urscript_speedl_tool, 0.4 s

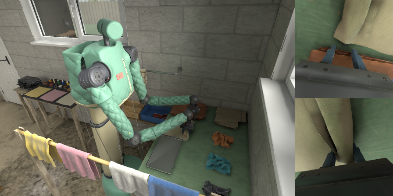R 286 1157 1213, 0 100 0, 92 0 -40, 43. L 379 1128 1405, 0 100 0, -92 0 40, 46. Base. Camera 1974, -3 53 85, 100 6 0

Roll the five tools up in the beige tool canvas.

speedl(in_tool([0.000, 0.000, 0.000, 0.00, 0.00, 0.00]), a=5) # right
rq_move(160) # right
speedl(in_tool([0.000, -0.002, 0.058, -0.01, 0.01, 0.00]), a=5) # left
rq_move(162) # left
set_base([0.000, 0.000, 0.000])
